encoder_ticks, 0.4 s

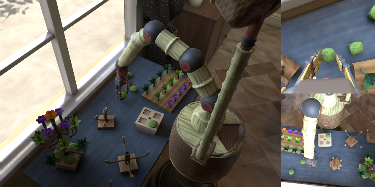R joints 6 45 22 85 1 28 4, 644 -64 66, 0 1 -100, -19 -98 -1, 53. Torso joints 252. Base. Camera -83 839 1390, 36 -56 -75, -82 -56 3
2120,2555,2300,3018,2061,2362,2092,53,252,0,0,2048

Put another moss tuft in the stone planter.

2118,2404,2340,3175,2055,2322,2023,50,252,0,0,2048
